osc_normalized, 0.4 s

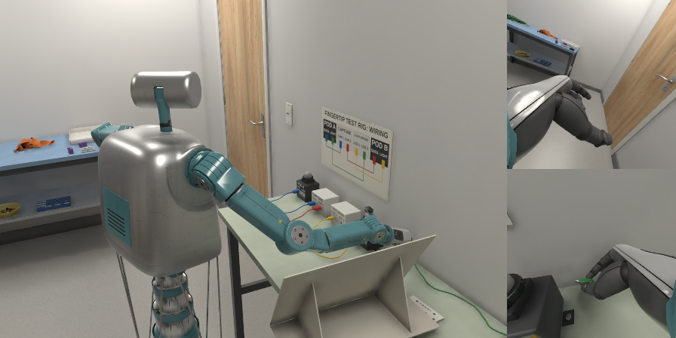R 629 -511 50, 52 45 -72, 66 -75 0, 1, tips 16 36 124, 16 59 125, 7 45 64. L 317 452 114, 91 0 -42, 0 -100 0, 57, tips 15 2 124, 15 -96 125, 6 -44 74. Base. Camera -621 -1184 849, 62 70 -35, 74 -67 -4

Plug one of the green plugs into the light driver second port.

[-0.079, 0.002, 0.556, 0.122, -0.127, -0.008, 1.00, 0.001, 0.024, -0.013, 0.005, -0.035, -0.014, 0.000, 0.000, 0.000, 0.000, 0.000, 0.000, 0.000, 0.000, 0.000, -0.18, 0.000, 0.000, 0.000, 0.000, 0.000, 0.000, 0.000, 0.000, 0.000, 0.000, 0.000, 0.000]
